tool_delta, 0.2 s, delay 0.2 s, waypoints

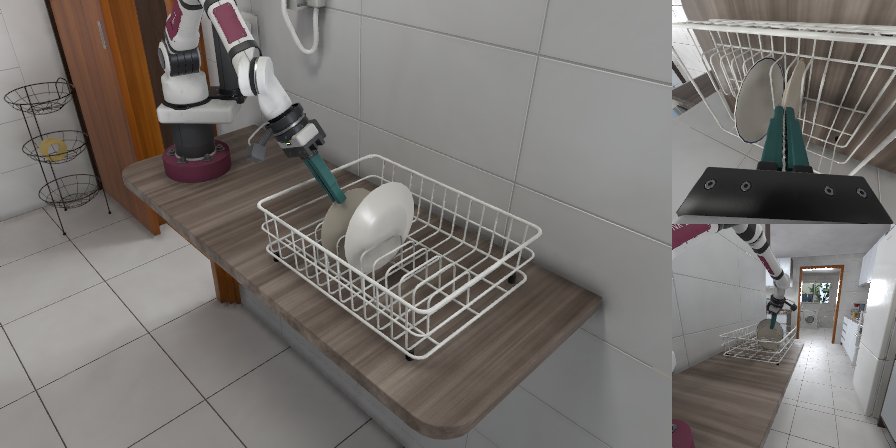R -5 478 830, 52 85 -10, -52 40 76, 3. Camera 1523, -1 54 84, 100 1 0

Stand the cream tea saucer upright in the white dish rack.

R500500500500500500517
